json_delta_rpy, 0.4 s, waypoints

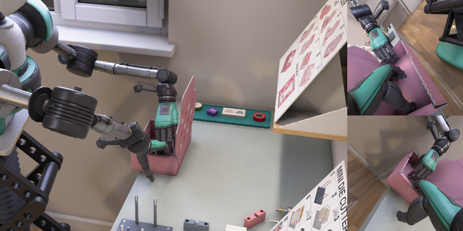R 450 -14 824, 27 -3 -96, 22 98 3, 54, tips 16 17 124, 21 86 125, 4 87 125, -12 86 122, -27 89 109. L 481 157 819, 17 0 -99, 16 99 3, 72, tips 16 -2 124, 20 -87 125, 4 -92 125, -12 -92 122, -28 -94 108. Base. Camera 504 -1256 1704, 0 88 -48, 100 1 2

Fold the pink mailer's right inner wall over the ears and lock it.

{"right": {"position": {"x": 11.6, "y": 3.8, "z": 0.6}, "rotation": {"roll": 0.9, "pitch": -2.9, "yaw": -0.2}, "grip": 0.52, "thumb": {"thumb_x": -0.4, "thumb_y": 3.8, "thumb_z": 0.0}, "index": {"index_x": -0.2, "index_y": -1.6, "index_z": 0.1}, "middle": {"middle_x": 0.6, "middle_y": 0.0, "middle_z": 0.0}, "ring": {"ring_x": 0.0, "ring_y": -1.6, "ring_z": 0.0}, "little": {"little_x": -0.8, "little_y": -2.2, "little_z": 0.4}}, "left": {"position": {"x": 0.8, "y": 6.7, "z": -6.1}, "rotation": {"roll": 1.3, "pitch": 0.0, "yaw": 0.1}, "grip": 0.91, "thumb": {"thumb_x": -0.5, "thumb_y": 12.1, "thumb_z": -3.5}, "index": {"index_x": 2.1, "index_y": -5.6, "index_z": -0.2}, "middle": {"middle_x": 0.0, "middle_y": -0.2, "middle_z": 0.0}, "ring": {"ring_x": 0.0, "ring_y": -0.2, "ring_z": 0.0}, "little": {"little_x": 0.1, "little_y": -0.1, "little_z": 0.0}}, "base": {"forward": 0.0, "left": 0.1, "turn_left": 0.0}}
